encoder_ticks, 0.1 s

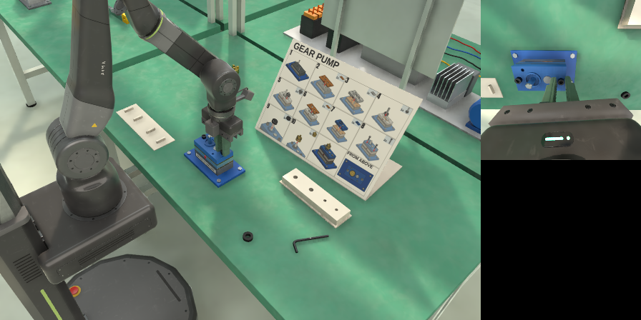R joints 9 26 112 0 42 165, 396 -119 90, 0 0 -100, 10 -99 0, 17. Torso joints 477. Base. Camera -110 -808 879, 46 55 -70, 78 -63 1
2151,2347,3318,2049,2527,3925,17,477,0,0,2048

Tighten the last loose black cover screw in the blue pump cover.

2149,2344,3322,2046,2521,3685,17,477,0,0,2048
